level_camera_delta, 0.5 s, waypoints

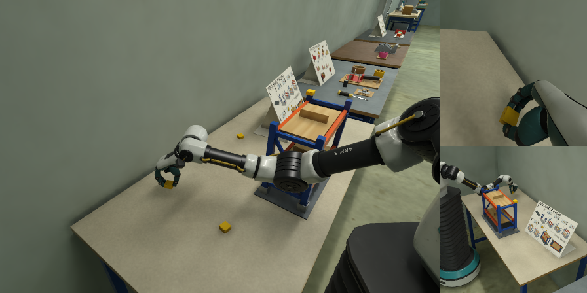R -183 613 677, 0 100 1, -98 0 19, 23, tips 15 28 124, 24 67 125, 6 66 125, -10 41 57, -21 41 52. Base. Camera 679, 0 56 83, 100 0 0

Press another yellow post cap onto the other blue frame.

R499486501501500500485t503526491i498487496m499487495r499502498l500500500 B500500500
